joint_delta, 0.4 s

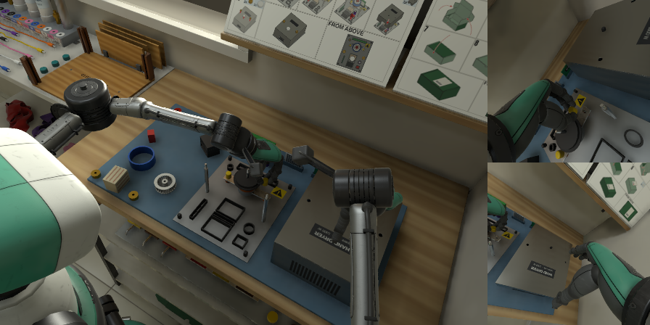R joints 128 54 -91 96 87 -77 33, 581 -208 259, 0 -1 -100, 98 19 0, 96, tips 15 -12 123, 21 106 124, 4 106 125, -13 107 122, -28 104 102. L joints 102 34 -87 95 62 -70 55, 609 50 91, 0 0 -100, -98 19 0, 8, tips 15 -34 124, 24 -57 126, 7 -56 125, -10 -43 56, -22 -42 51. Torso joints 187. Base. Camera 179 -357 811, 44 50 -75, 78 -62 4

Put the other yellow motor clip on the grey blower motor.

R501501500501500499500500t500500500i500500500r500500500 L477493490506472508527492t501489497i499507498m500505498r500500500l501501501 B500500500
